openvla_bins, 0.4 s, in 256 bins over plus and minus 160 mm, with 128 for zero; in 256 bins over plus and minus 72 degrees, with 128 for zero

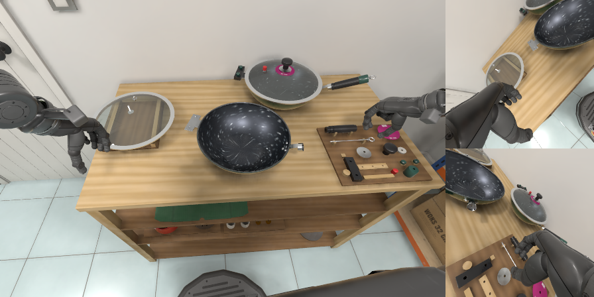R 460 -56 662, 0 61 79, -52 -68 52, 26, tips 15 26 124, 24 68 125, 6 67 125, -10 40 66, -22 39 60. L -310 20 528, -4 80 60, -17 59 -79, 67, tips 15 -6 124, 21 -88 126, 4 -87 125, -12 -88 122, -27 -87 110. Base. Head -10 52. Camera 631, 0 -61 -79

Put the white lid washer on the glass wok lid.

128 128 128 128 128 128 185 128 99 127 122 156 126 128 110 92 128 128 128 128 128 128 128 128 128 128 128 128 177 128 128 128 128 128 128 128 128 128 128 128 128 128 128 128 128 128 128 128 128
